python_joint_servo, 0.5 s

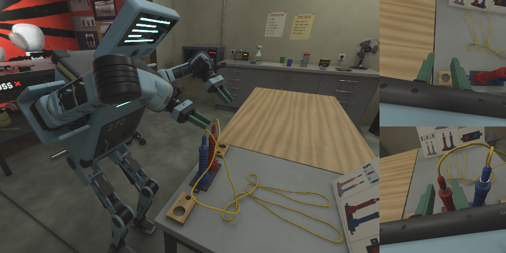R joints 147 2 -107 122 -136 99 122, 494 38 203, 94 1 -35, 1 -100 0, 31. L joints 146 66 -95 134 65 -73 -115, 516 251 237, 76 -9 -65, -14 -99 -2, 31. Torso joints 354. Base. Camera 721 -535 497, -41 80 -45, 89 46 1
right.servo_j([2.558, 0.038, -1.860, 2.122, -2.378, 1.725, 2.124])
right.gripper.move(0.031)
left.servo_j([2.550, 1.152, -1.662, 2.344, 1.137, -1.269, -2.003])
left.gripper.move(0.031)
torso.move(0.354)
base.move(0.000, 0.000, 0.000)

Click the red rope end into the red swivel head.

right.servo_j([2.640, 0.440, -1.749, 2.346, -2.236, 1.596, 1.895])
left.servo_j([2.549, 1.153, -1.663, 2.346, 1.135, -1.269, -2.002])
